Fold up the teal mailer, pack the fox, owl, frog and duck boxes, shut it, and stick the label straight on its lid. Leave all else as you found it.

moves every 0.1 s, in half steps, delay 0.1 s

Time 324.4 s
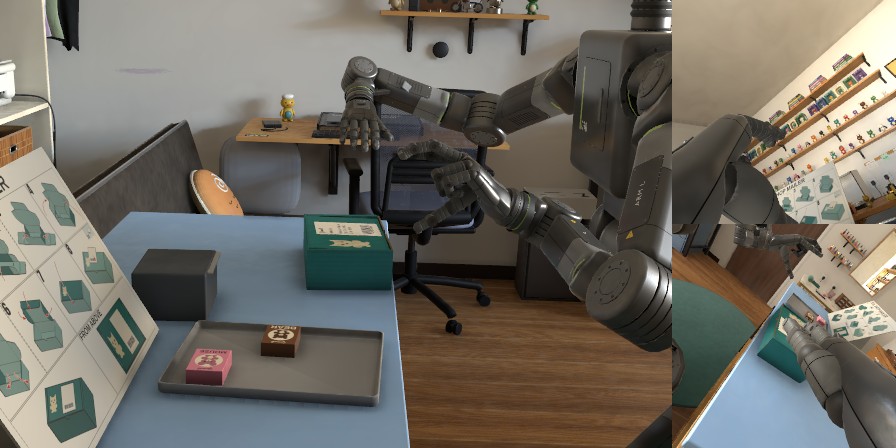C516 R519590680500596472502472404029t556604574i527643596m504653602r482645597l460622585e587569706 L532574552404525489524597509096t515512623i524394624m507394625r490459565l479460559e593592475

L500506494
hold
hold
hold
hold
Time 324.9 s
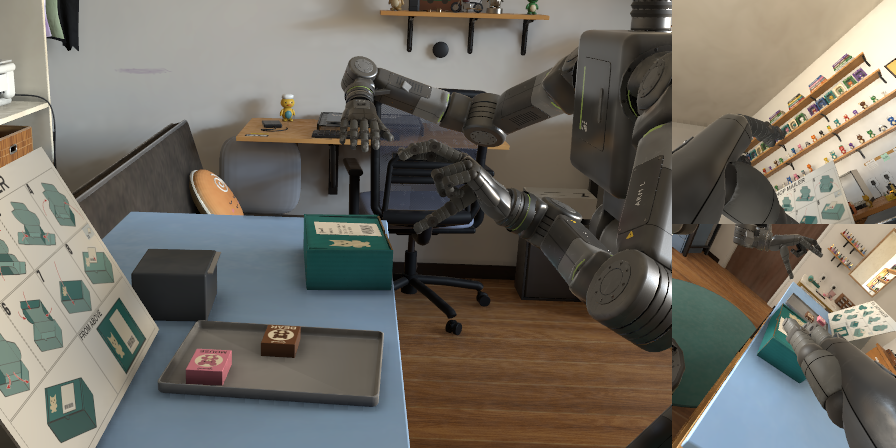C516 R519590680500596472502472404029t556604574i527643596m504653602r482645597l460622585e587569706 L532574552404525489524597509096t515512623i524394624m507394625r490459565l479460559e593592475

done
